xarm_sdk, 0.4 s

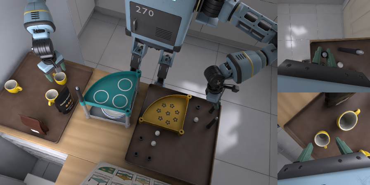R 477 -365 971, -1 0 -100, 96 -27 -1, 76. L 323 440 964, 7 42 -91, 98 -19 -1, 17. Base. Camera 912 201 1931, -46 -13 -88, -37 93 5
right.set_servo_cartesian([476.5, -365.3, 971.0, -179.7, -0.1, 74.2])
right.set_gripper_position(590)
left.set_servo_cartesian([322.5, 439.6, 963.8, -179.4, -25.1, 78.8])
left.set_gripper_position(131)
base.move(0.0, 0.0, 0.0)

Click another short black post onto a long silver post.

right.set_servo_cartesian([476.7, -365.4, 970.9, -179.7, -0.1, 74.2])
left.set_servo_cartesian([323.0, 436.1, 980.3, -179.4, -25.3, 78.5])
left.set_gripper_position(0)
base.move(-0.1, -0.1, 0.0)
